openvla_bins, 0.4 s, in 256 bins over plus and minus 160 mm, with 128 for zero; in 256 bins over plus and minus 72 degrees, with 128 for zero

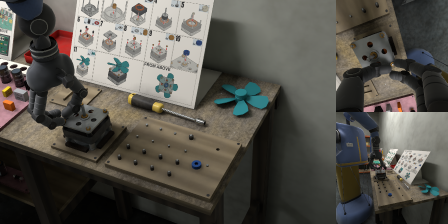R -255 16 1152, 7 79 61, -76 44 -48, 0, tips 0 -12 159, 15 13 161, -15 5 157. Camera 766, -7 -78 -62

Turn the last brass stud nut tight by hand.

127 130 126 124 83 93 13 128 123 129 128 132 129 128 134 129
